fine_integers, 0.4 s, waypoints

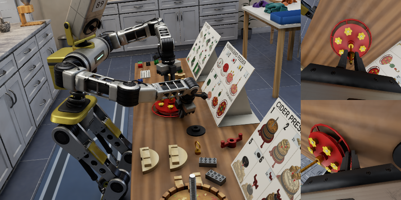R 487 -21 802, -28 38 -88, 52 -71 -47, 6. L 427 61 915, 0 0 -100, 75 66 0, 20. Base. Camera 688 -1250 1506, -24 86 -44, 97 22 -10
48654,-2111,80153,-25400,-8293,2074,614,42690,6077,91539,-12866,-28650,2,2040,0,0,0

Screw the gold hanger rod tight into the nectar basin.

48635,-2114,80185,-25391,-8297,2047,15,42697,6082,91540,-13285,-28458,2,3440,3,2,1
